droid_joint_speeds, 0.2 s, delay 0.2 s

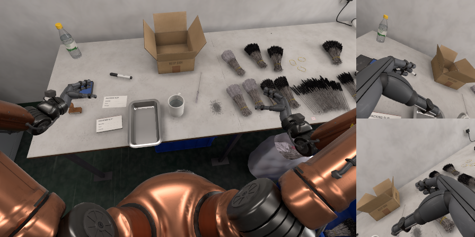R joints 54 38 -7 124 108 76 -97, 406 -375 260, 64 75 -18, 76 -65 0, 81, tips 13 -10 103, 18 89 104, 3 90 105, -11 90 102. L joints 31 41 -6 108 103 53 -77, 533 267 264, 33 -90 -30, -91 -38 16, 81, tips 13 10 103, 18 -89 104, 3 -89 105, -11 -90 102. Torso joints 177. Camera 46 -9 809, 50 -6 -87, -13 -99 0

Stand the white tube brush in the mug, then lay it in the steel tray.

[0.00, 0.00, 0.00, 0.00, 0.00, 0.00, 0.00, 0.09, 0.000, 0.000, 0.000, -0.020, 0.000, 0.000, 0.000, -0.181, -0.060, 0.000, -0.180, -0.025, 0.00, 0.00, 0.00, 0.00, 0.00, 0.00, 0.00, 0.00, 0.000, 0.000, 0.000, 0.000, 0.000, 0.000, 0.000, 0.000, 0.000, 0.000, 0.000, 0.000, 0.000]
